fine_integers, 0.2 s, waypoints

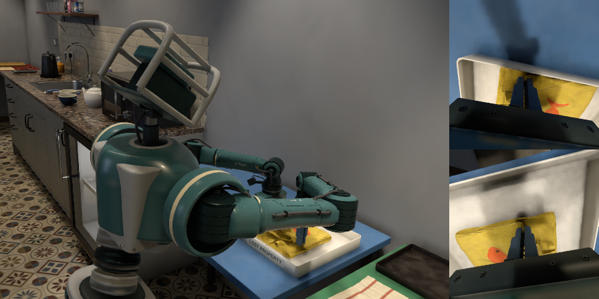R 525 -76 842, 0 1 -100, -100 -2 0, 4. L 513 68 842, -1 1 -100, 100 -1 -1, 5. Base. Camera -383 -804 1507, 59 75 -31, 79 -60 5
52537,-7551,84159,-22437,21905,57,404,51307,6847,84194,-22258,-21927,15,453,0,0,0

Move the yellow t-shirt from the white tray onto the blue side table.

52592,-7549,85206,-22285,21751,-211,0,51479,6893,85240,-22283,-21968,-22,0,-3,9,-4
